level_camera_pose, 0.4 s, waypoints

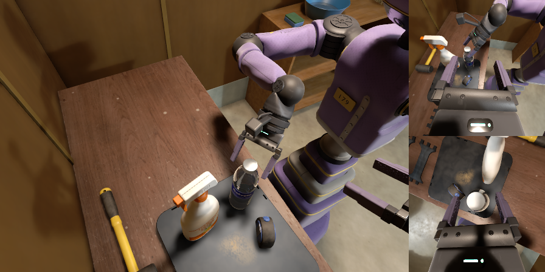R 105 490 275, -38 74 -55, -83 0 56, 68. L 241 328 162, -56 33 76, 82 9 56, 68. Camera 720, 0 81 59, 100 -1 0
R526622319462574445417500556068 L560582291444533576582509556068

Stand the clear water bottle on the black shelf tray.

R534606330462574445417500556068 L560582291444533576582510556068
